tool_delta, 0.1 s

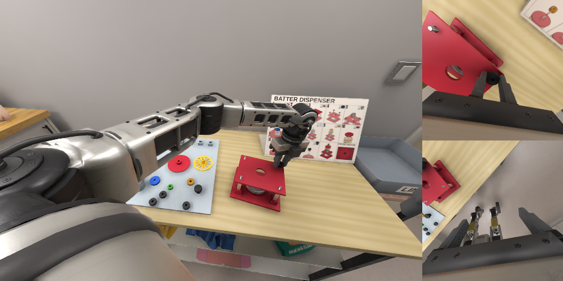R 338 203 60, 0 100 0, 78 0 -63, 110. L 267 413 367, 0 100 0, 98 0 19, 27. Base. Head 39 39. Camera 533, 0 63 78, 100 0 0

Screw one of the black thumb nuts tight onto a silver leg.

R500500500 L500499500500500555489 B500500500
